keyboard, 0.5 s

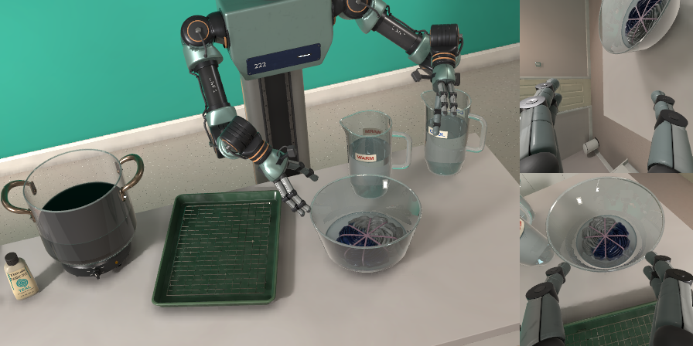R -13 1214 1432, 66 73 -16, -25 2 -97, 109, tips 0 -63 148, 12 64 149, -12 64 149. L 345 1116 1551, -15 57 -81, -7 81 59, 126, tips 0 75 145, 12 -74 147, -12 -74 147. Camera 1414, -7 62 78, 99 11 0

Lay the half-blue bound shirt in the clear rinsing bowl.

R> a21 f14 w8 k1 e2 l1 z11 thumb 0 -5 -3 index 0 4 -2 middle 0 4 -2
